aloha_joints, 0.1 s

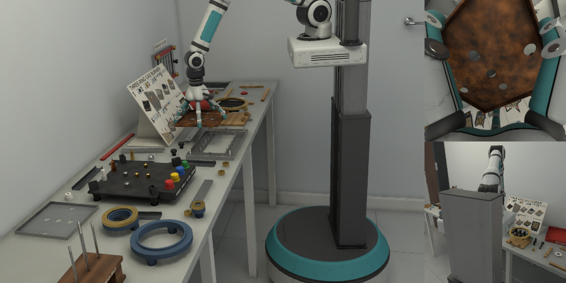R joints -21 49 100 0 30 33, 558 190 96, 0 0 -100, 98 -21 0, 158, tips 0 -110 133, 98 -32 138, 58 85 138, -58 86 137, -100 -33 137. Torso joints 869. Base. Camera 309 2028 735, 10 -92 -37, -99 -8 -8
[-0.367, 0.857, 1.752, -0.003, 0.527, 0.576, 1.00, 0.000, -0.110, 0.133, 0.098, -0.032, 0.138, 0.058, 0.085, 0.138, -0.058, 0.086, 0.137, -0.100, -0.033, 0.137, 0.869, 0.000, 0.000, 0.000]

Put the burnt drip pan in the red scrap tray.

[-0.367, 0.858, 1.750, -0.003, 0.530, 0.576, 1.00, 0.000, -0.085, 0.145, 0.071, -0.024, 0.148, 0.048, 0.058, 0.148, -0.050, 0.060, 0.147, -0.073, -0.025, 0.148, 0.869, -0.005, -0.021, 0.000]
